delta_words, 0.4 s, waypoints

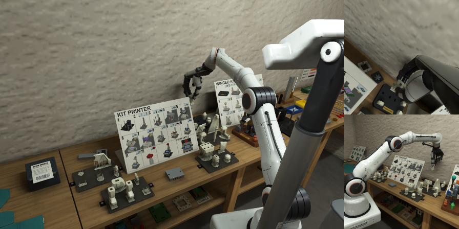R 152 618 1292, 1 100 -3, -62 3 78, 23, tips 21 44 176, 34 88 177, 9 88 177, -15 61 80, -31 60 72. Base. Camera 853, 3 51 86, 100 -6 0

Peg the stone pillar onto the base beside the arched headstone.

R left 1 down 97 away 1 tipaway 3 tipleft 1 close 15t502519494i499491497m500490496r500500500l501500500
